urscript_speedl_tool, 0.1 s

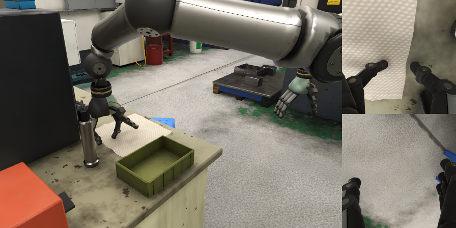R 506 438 936, 0 100 0, -100 0 -7, 126, tips 0 -75 145, 23 74 147, 0 74 147, -23 74 147. L -205 424 711, -1 100 0, -71 -1 -71, 36, tips 0 28 145, 23 -101 130, 0 -26 147, -23 -101 131. Camera 1145, 0 43 90, 100 0 0

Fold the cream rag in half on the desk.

speedl(in_tool([0.000, 0.000, 0.000, 0.00, 0.00, 0.00]), a=5) # right
rq_move(0) # right
set_thumb([0.000, 0.000, 0.000]) # right
set_index([0.000, 0.000, 0.000]) # right
set_middle([0.000, 0.000, 0.000]) # right
set_ring([0.000, 0.000, 0.000]) # right
speedl(in_tool([0.000, 0.000, 0.010, 0.00, 0.00, 0.00]), a=5) # left
rq_move(181) # left
set_thumb([0.000, 0.000, 0.000]) # left
set_index([0.000, 0.000, 0.000]) # left
set_middle([0.000, 0.000, 0.000]) # left
set_ring([0.000, 0.000, 0.000]) # left
